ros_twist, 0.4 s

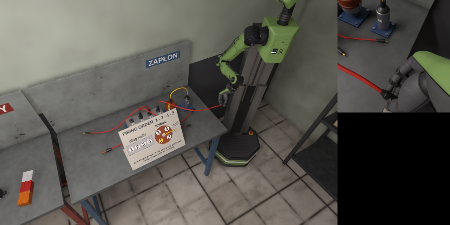R 251 -294 180, 54 0 -84, -72 -53 -46, 10, tips 15 32 124, 24 57 125, 7 57 125, -10 43 56. Base. Camera 1390 -621 1348, -66 -5 -75, -6 100 -1

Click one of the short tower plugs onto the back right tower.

twist: {linear: {x: -0.004, y: -0.006, z: 0.023}, angular: {x: -0.05, y: -0.04, z: 0.05}}
gripper: {position: 0.000}
thumb: {thumb_x: 0.000, thumb_y: 0.000, thumb_z: 0.000}
index: {index_x: 0.000, index_y: 0.000, index_z: 0.000}
middle: {middle_x: 0.000, middle_y: 0.000, middle_z: 0.000}
ring: {ring_x: 0.000, ring_y: 0.000, ring_z: 0.000}
cmd_vel: {linear: {x: 0.000, y: 0.000}, angular: {z: 0.000}}
